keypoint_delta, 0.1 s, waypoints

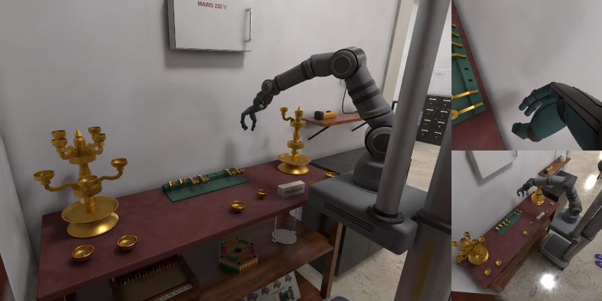R 109 281 1166, 8 99 12, -80 -1 60, 22, tips 13 22 104, 20 56 105, 5 56 105. Base. Camera 523, 0 32 95, 100 -1 0

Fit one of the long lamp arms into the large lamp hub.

R475536480491499527487499497t500499500i500499499m500500501 B500499500
